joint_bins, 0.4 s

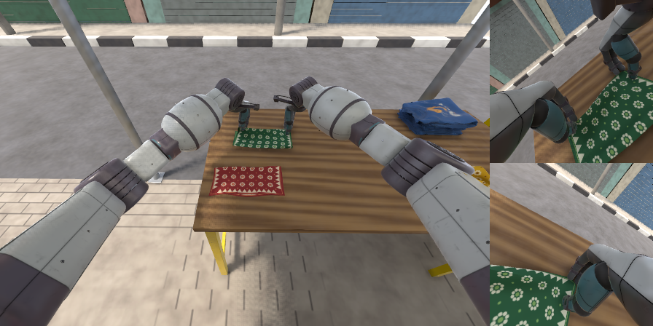R joints 90 26 -65 58 47 -67 41, 964 -212 825, -16 3 -99, 97 -17 -16, 36, tips 21 30 153, 30 86 154, 6 87 155. L joints 83 16 -54 71 33 -67 30, 932 8 863, 1 0 -100, -98 22 -1, 0, tips 22 -53 151, 30 -70 153, 6 -67 152. Torso joints 459. Base. Head 0 48. Camera 205 0 1416, 67 0 -74, 0 -100 0

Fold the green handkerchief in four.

127 133 129 138 127 132 124 70 128 129 128 128 122 128 128 126 128 128 128 128 129 128 128 128 0 128 128 128 128 128 128 128 128 128 128 128 128 128 128 128
